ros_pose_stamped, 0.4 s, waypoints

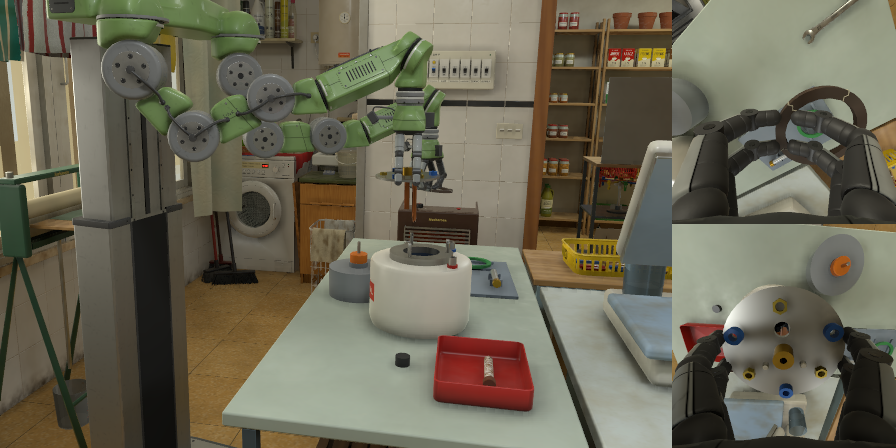R 571 78 327, 0 0 -100, -27 96 0, 126, tips 19 -72 146, 18 71 147, -18 71 147, -18 -72 147. L 514 499 226, 0 0 -100, 45 89 0, 9, tips 19 14 131, 18 -11 130, -18 -12 130, -18 12 131. Base. Camera 911 -1204 503, -36 91 -21, 93 37 1
right_pose: {position: {x: 0.5708, y: 0.0784, z: 0.3270}, orientation: {x: 0.134, y: -0.991, z: -0.001, w: 0.000}}
right_gripper: {position: 0.1261}
right_thumb: {thumb_x: 0.0186, thumb_y: -0.0718, thumb_z: 0.1465}
right_index: {index_x: 0.0184, index_y: 0.0708, index_z: 0.1469}
right_middle: {middle_x: -0.0184, middle_y: 0.0709, middle_z: 0.1468}
right_ring: {ring_x: -0.0184, ring_y: -0.0717, ring_z: 0.1466}
left_pose: {position: {x: 0.5145, y: 0.4994, z: 0.2258}, orientation: {x: 0.233, y: 0.972, z: -0.002, w: 0.000}}
left_gripper: {position: 0.0089}
left_thumb: {thumb_x: 0.0187, thumb_y: 0.0141, thumb_z: 0.1307}
left_index: {index_x: 0.0184, index_y: -0.0108, index_z: 0.1304}
left_middle: {middle_x: -0.0184, middle_y: -0.0117, middle_z: 0.1304}
left_ring: {ring_x: -0.0184, ring_y: 0.0117, ring_z: 0.1312}
base: {forward: 0.0000, left: 0.0000, turn_left: 0.000}

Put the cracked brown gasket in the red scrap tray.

right_pose: {position: {x: 0.5705, y: 0.0783, z: 0.3293}, orientation: {x: 0.134, y: -0.991, z: -0.001, w: -0.001}}
right_gripper: {position: 0.1119}
right_thumb: {thumb_x: 0.0166, thumb_y: -0.0388, thumb_z: 0.1515}
right_index: {index_x: 0.0214, index_y: 0.0268, index_z: 0.1509}
right_middle: {middle_x: -0.0154, middle_y: 0.0247, middle_z: 0.1509}
right_ring: {ring_x: -0.0154, ring_y: -0.0180, ring_z: 0.1494}
left_pose: {position: {x: 0.4024, y: 0.6248, z: 0.2307}, orientation: {x: 0.074, y: 0.997, z: 0.002, w: 0.000}}
left_gripper: {position: 0.0000}
left_thumb: {thumb_x: 0.0180, thumb_y: 0.0097, thumb_z: 0.1277}
left_index: {index_x: 0.0184, index_y: -0.0026, index_z: 0.1258}
left_middle: {middle_x: -0.0184, middle_y: -0.0029, middle_z: 0.1256}
left_ring: {ring_x: -0.0174, ring_y: 0.0007, ring_z: 0.1242}
base: {forward: -0.0001, left: 0.0002, turn_left: 0.000}
